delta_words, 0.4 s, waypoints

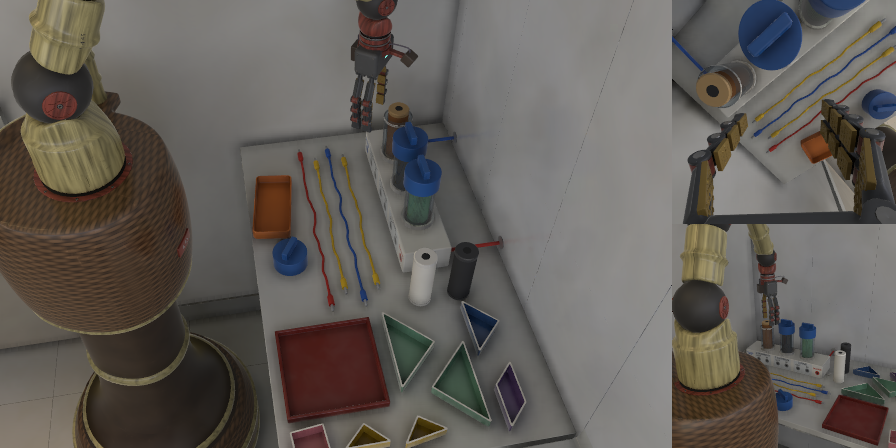R 77 997 1210, 0 100 -1, -44 -1 -90, 90. Camera 1273, 0 75 66, 100 0 0

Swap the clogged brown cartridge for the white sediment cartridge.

R right 59 down 5 away 69 tipaway 0
